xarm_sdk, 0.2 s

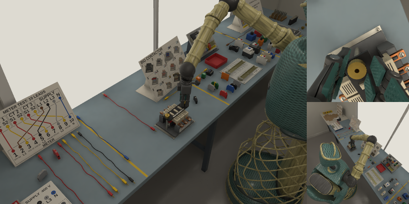R 653 183 137, 0 0 -100, -33 94 0, 34. Base. Camera 400 1469 1298, 25 -70 -67, -94 -33 0
arm.set_servo_cartesian([652.9, 183.3, 137.3, 179.8, 0.1, -160.4])
arm.set_gripper_position(256)
base.move(0.0, 0.0, 0.0)

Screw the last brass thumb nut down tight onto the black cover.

arm.set_servo_cartesian([653.1, 183.3, 137.1, 180.2, 0.5, -132.9])
